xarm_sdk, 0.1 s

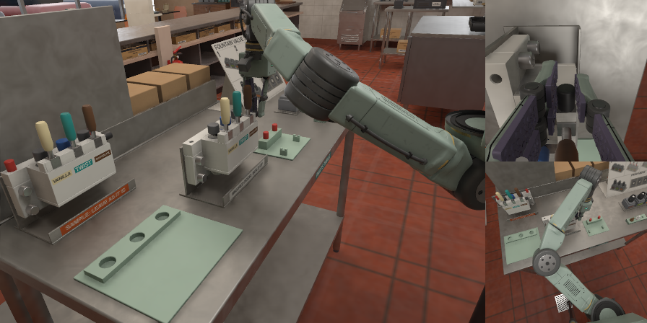R 734 -13 165, -1 8 -100, -99 -11 0, 16. Base. Camera 236 731 481, 53 -71 -47, -81 -58 -3
arm.set_servo_cartesian([734.0, -12.9, 165.4, -179.9, 4.6, -83.4])
arm.set_gripper_position(112)
base.move(0.0, 0.0, 0.0)

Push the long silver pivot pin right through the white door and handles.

arm.set_servo_cartesian([733.7, -12.0, 165.5, -179.9, 4.7, -83.4])
arm.set_gripper_position(255)
base.move(-0.1, 0.0, 0.0)
